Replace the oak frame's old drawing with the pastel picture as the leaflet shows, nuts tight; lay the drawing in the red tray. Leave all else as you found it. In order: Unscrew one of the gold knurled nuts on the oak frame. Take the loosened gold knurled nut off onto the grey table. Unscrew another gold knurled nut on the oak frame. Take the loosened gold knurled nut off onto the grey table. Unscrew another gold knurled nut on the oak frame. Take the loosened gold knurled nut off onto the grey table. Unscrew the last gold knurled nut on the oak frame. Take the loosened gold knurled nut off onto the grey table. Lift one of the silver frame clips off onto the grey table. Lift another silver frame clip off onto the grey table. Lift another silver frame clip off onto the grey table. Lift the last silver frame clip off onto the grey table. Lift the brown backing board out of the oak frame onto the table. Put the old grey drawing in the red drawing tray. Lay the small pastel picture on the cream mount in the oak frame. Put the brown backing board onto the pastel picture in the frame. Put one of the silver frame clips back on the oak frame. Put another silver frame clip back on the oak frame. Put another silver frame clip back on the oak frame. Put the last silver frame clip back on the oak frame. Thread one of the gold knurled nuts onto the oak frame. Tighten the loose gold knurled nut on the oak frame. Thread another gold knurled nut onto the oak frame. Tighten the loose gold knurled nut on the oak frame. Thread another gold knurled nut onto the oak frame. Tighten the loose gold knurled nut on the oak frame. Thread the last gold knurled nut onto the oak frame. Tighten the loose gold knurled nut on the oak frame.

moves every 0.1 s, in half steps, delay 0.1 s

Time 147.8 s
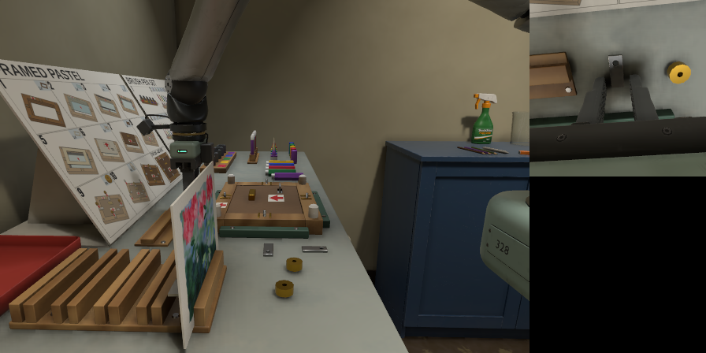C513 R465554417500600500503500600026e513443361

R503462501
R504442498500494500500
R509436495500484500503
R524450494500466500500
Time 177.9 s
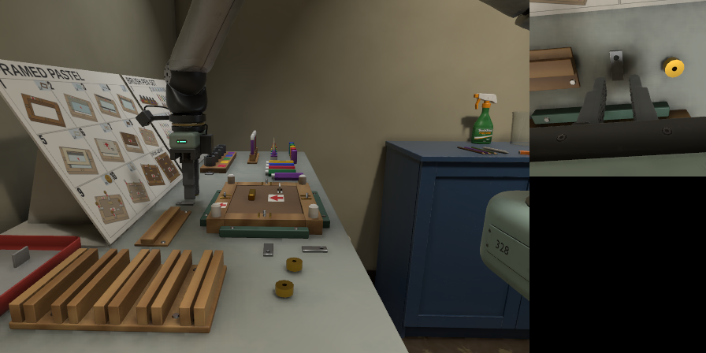C513 R465551417500600500501500600025e513442360

R500512500
hold
R500502500
R499500498500498500475
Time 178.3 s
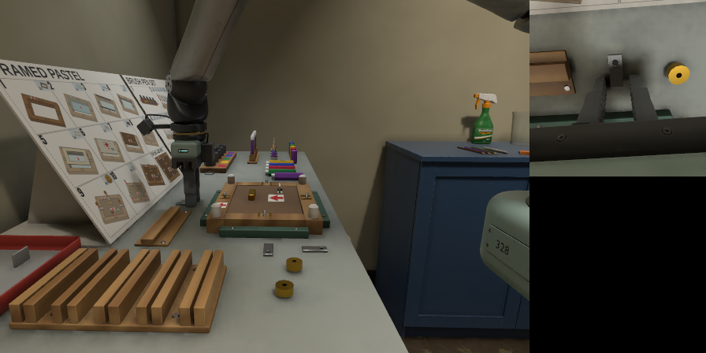C513 R465554417500600500500500600025e513444361

hold
R500500500
hold
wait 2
R500480500
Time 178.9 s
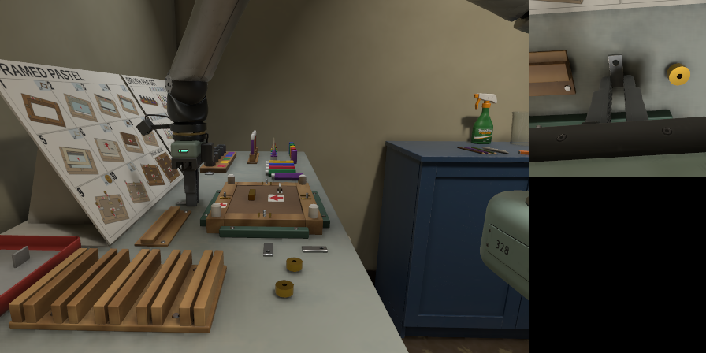C513 R465554417500600500499500600013e513444361

R502458499
R510440497
R521436493500502500500
R552452484
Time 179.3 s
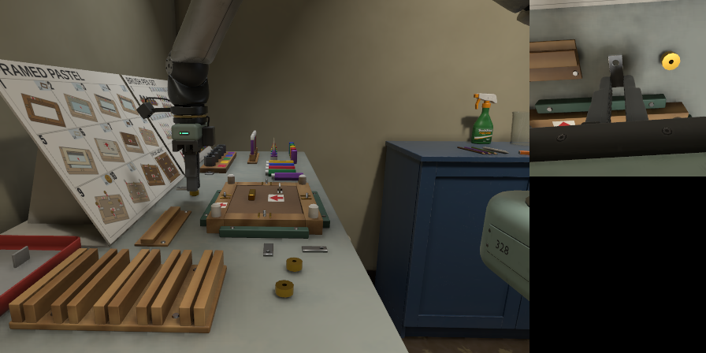C513 R466544417500600500499500600013e515438359

R579478474500502500500
R587496472500504500500
R581504473
R554516483
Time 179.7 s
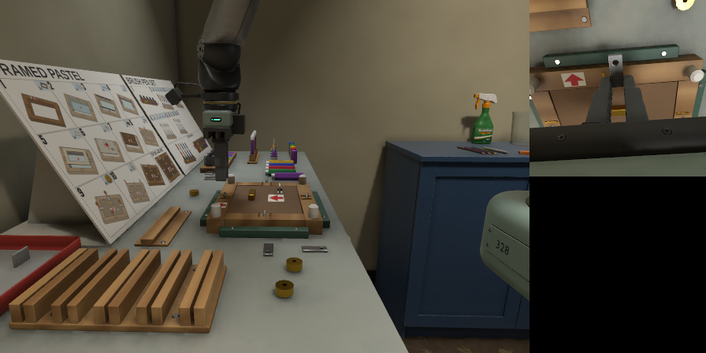C513 R483540411499600500502500600013e524426355

R525526491
R508520498
hold
hold
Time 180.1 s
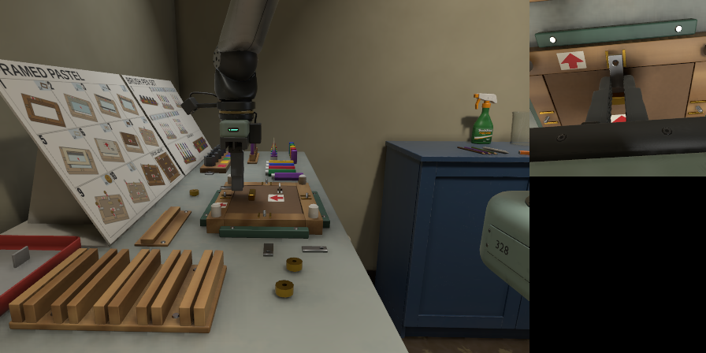C513 R489544410500600500502500600013e525424354

hold
R497506499
R499512498
R500514500
R500512500
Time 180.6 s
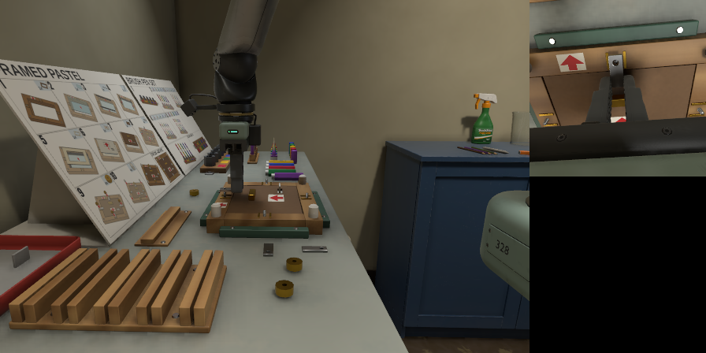C513 R488545409500600500502500600013e525424355

R500512500
R500510500
hold
hold
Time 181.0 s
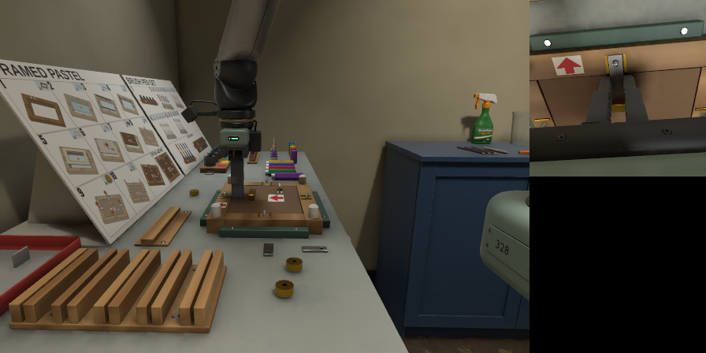C513 R488548410500600500502500600013e524426356

hold
R500500500500500500511
hold
hold
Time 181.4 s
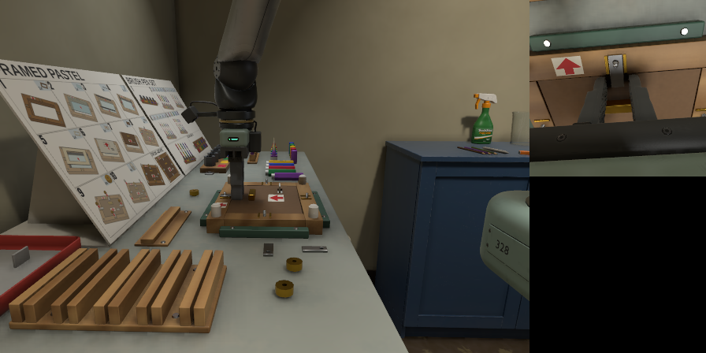C513 R488548410500600500502500600024e524426356

hold
R499490498
R501472497500498500500
R503462489500488500503
R509466475500472500500
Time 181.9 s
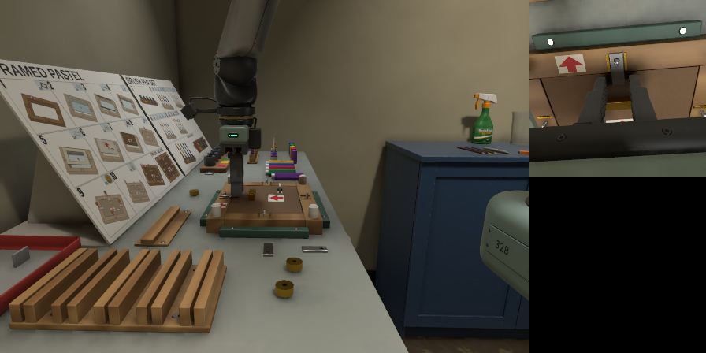C513 R488545409500600500501500600024e525424355

R518476452500448500500
R526488428500422500500
R530498414500406500500
R532500406499398498500
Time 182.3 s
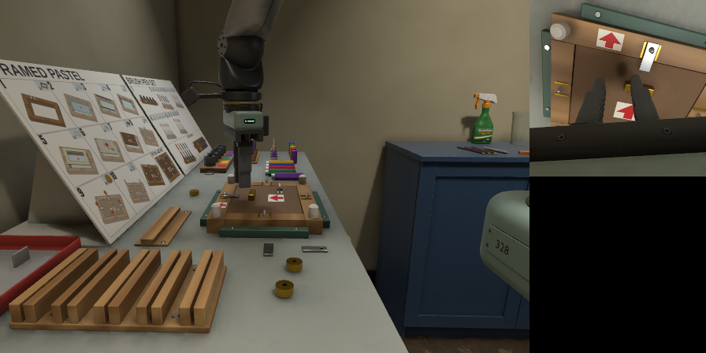C513 R492540399500600500463500593027e533416351

R534500405499394498500
R534500405500396500500
R530506419500412500500
R522514439499434498500
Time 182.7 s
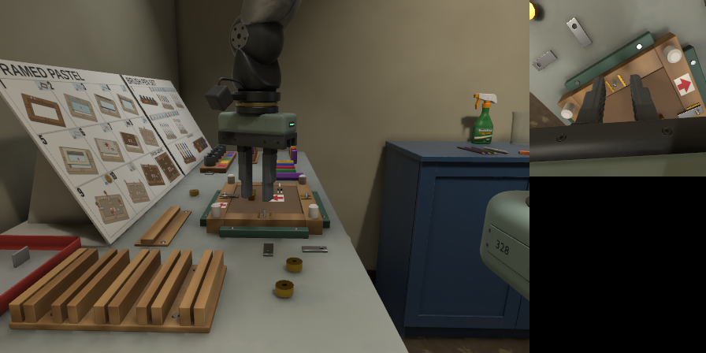C513 R499540378500600500407500538027e543408346

R514526461499458498500
R507534483500478500500e484512517
R502530495e483514520
Re491508509
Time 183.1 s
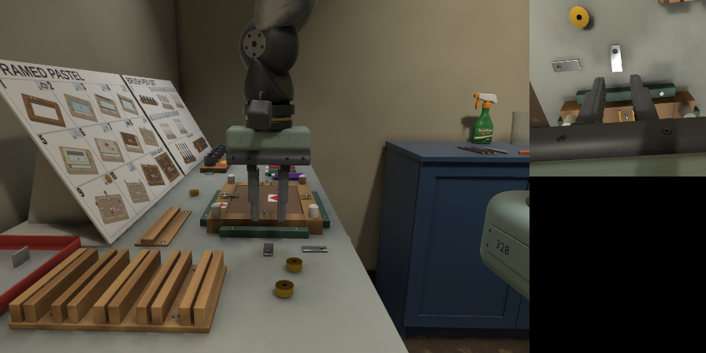C513 R503545369500600501400500502027e543408347

hold
R500500500498500501500
hold
hold
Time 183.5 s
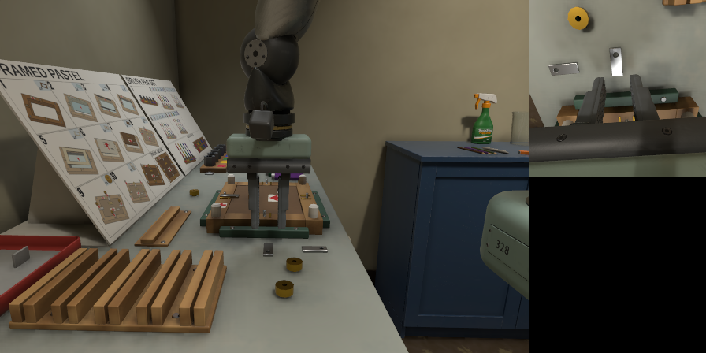C513 R503547368500600500400500502027e542409348

R502510499
R500522500
R500530500
R500530500
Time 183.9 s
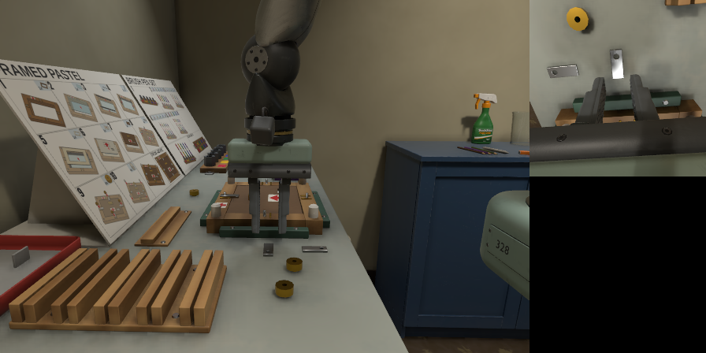C513 R503549368500600500400500502027e540410349

R501522502
R500512500
R500506500
hold
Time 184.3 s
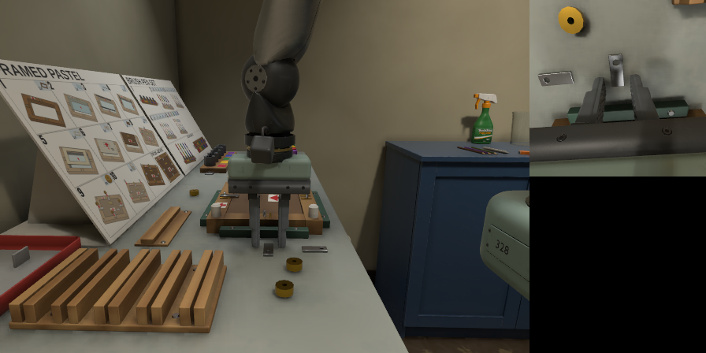C513 R503554369500600500400500502027e536413351

hold
R500500500500500500473
hold
hold
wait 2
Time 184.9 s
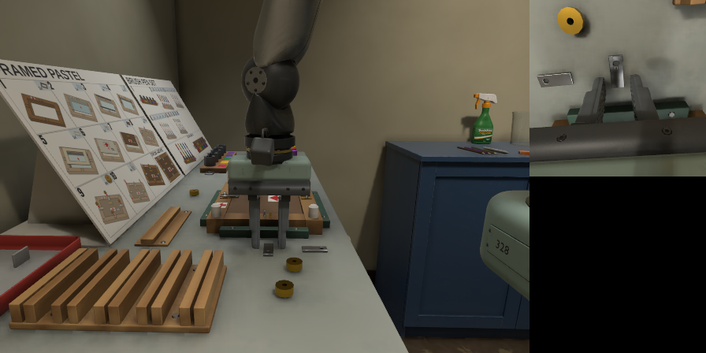C513 R503554369500600500400500502021e536413351

hold
hold
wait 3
R500482500
R500462500
